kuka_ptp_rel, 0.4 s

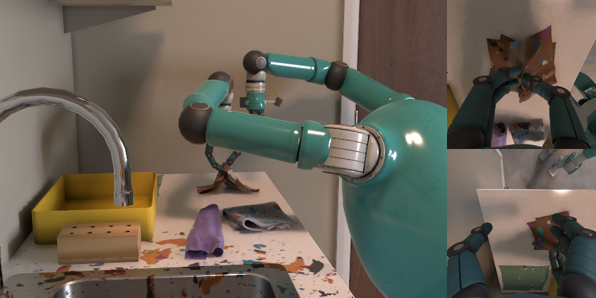R joints 132 48 -78 86 112 -97 -68, 506 -43 127, -1 1 -100, -73 69 1, 99, tips 0 -59 146, 12 57 147, -12 58 147. L joints 114 55 -63 94 -80 102 -67, 512 107 72, -2 -2 -100, -70 -72 3, 0, tips 0 9 143, 12 -8 145, -12 -8 145. Torso joints 393. Base. Camera -451 1310 412, 61 -77 -18, -78 -62 -1

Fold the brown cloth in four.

R: PTP_REL {A1 -0.63, A2 -0.15, A3 -0.25, A4 0.04, A5 -0.16, A6 0.45, A7 -0.11}
R: GRIP(99.3)
L: PTP_REL {A1 2.24, A2 3.32, A3 0.40, A4 0.30, A5 7.14, A6 0.71, A7 -0.48}
L: SET_thumb({thumb_x 0.0, thumb_y -1.4, thumb_z 0.0})
L: SET_middle({middle_x 0.0, middle_y 1.2, middle_z -0.6})
SET_torso({t1 3.2})
